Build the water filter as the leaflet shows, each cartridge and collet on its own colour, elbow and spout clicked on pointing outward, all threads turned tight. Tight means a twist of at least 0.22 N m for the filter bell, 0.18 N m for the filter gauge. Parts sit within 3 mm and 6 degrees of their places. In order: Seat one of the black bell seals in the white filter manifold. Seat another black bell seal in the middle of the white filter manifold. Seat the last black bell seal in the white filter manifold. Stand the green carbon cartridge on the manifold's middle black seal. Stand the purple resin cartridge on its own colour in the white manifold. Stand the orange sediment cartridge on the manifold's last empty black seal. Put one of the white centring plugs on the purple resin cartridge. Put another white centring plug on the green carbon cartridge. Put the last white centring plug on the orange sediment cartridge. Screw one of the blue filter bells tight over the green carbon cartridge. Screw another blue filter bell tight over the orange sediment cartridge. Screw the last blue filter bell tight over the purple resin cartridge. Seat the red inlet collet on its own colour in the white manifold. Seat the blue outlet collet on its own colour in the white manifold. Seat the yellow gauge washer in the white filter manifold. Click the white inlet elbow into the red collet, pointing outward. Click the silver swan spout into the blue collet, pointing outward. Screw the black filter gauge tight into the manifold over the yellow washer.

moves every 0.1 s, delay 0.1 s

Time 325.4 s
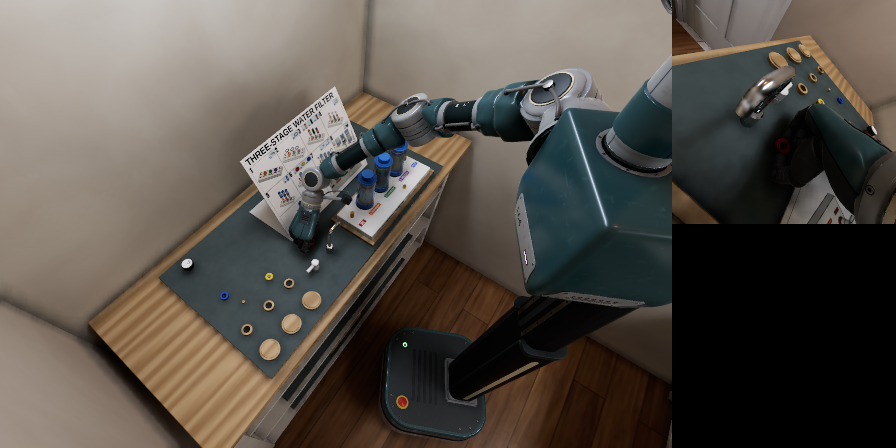C556 R480739392500600500463499407014t517523606i518561608m506544574r490540567l479539560e549640419

hold
R503503501t500501500i500499500
Rt500504499i500498499m500500498r500500498l500500498
Rt500506499i500496498m500500497r500500497l501500497
Ri501494498
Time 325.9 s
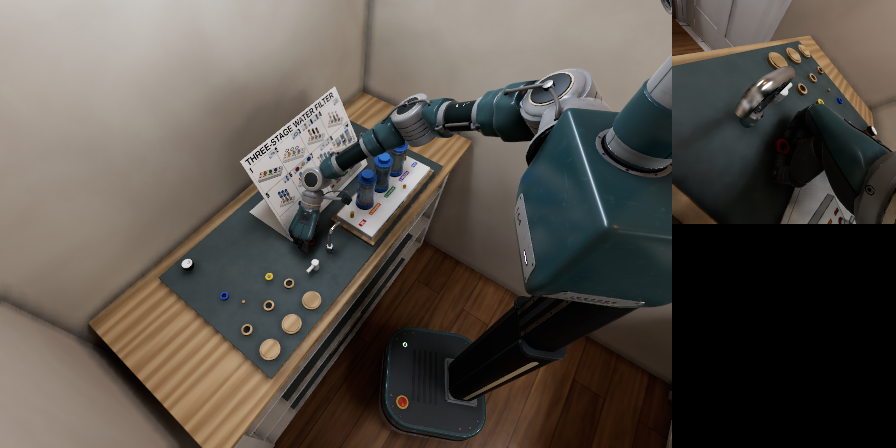C556 R480739392500600499463499407012t517524606i518560607m506544574r490540566l479539560e549640419

Rt500505499m500500497r500500497l501501497
Ri501492497m500500497r500500497
Rm500500497l501500497
Rm500500497r500500497l500500498
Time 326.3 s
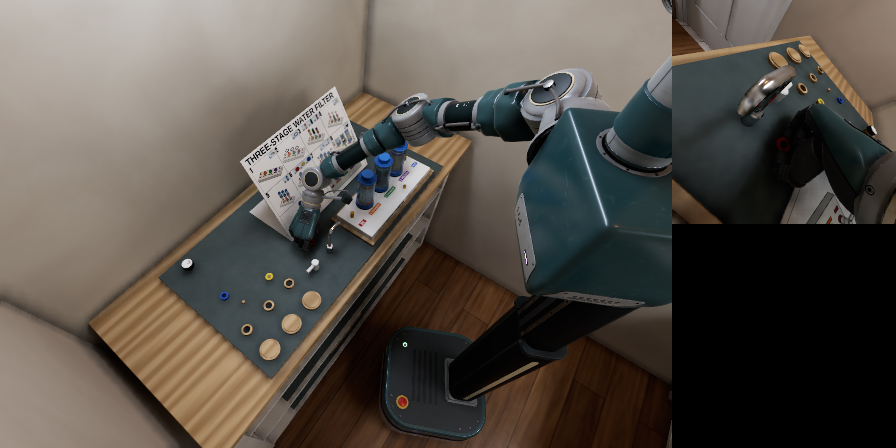C556 R481738392500600499463499407010t517528607i518561608m506544570r490540562l479540556e549639419

hold
Rm500500497r500501497l500500498
R502502499
R502495500m500500497r500501498l500501498
R503485501500498500500
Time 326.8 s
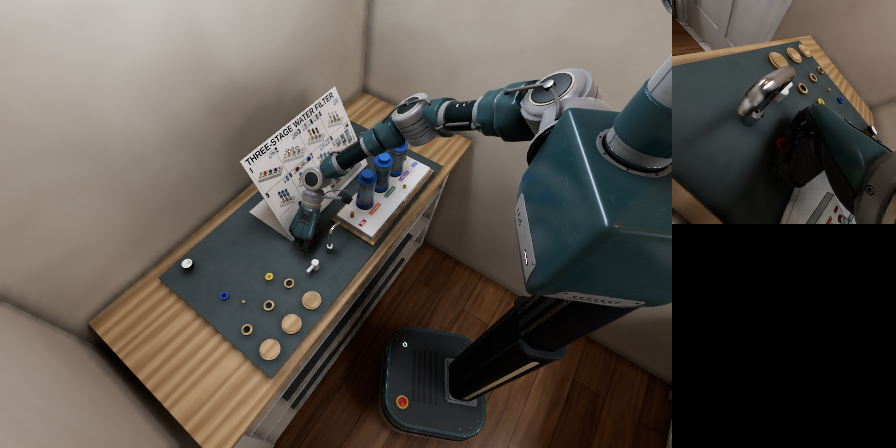C556 R481738392500600500463500407009t517528607i518561608m506544566r490541558l479539553e549639419

R506470508500491500500m500501498r500501498
R510461515500482500500e502476518
R514465525501473501500m500501499l500501499e496479513
R517475530501467500500r499501499e491486503
